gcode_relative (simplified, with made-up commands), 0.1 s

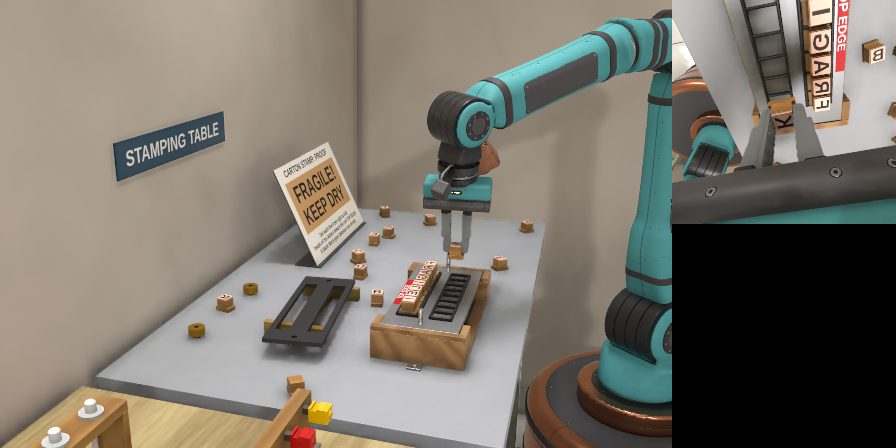R 522 245 127, -3 -13 -99, 97 -24 0, 20. Camera 715 1428 527, 1 -96 -29, -100 -1 -1

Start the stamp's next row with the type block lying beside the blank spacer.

G91 G1 X-0.7 Y-1.7 Z-3.8 A0.0 B0.0 C0.0 S13.7
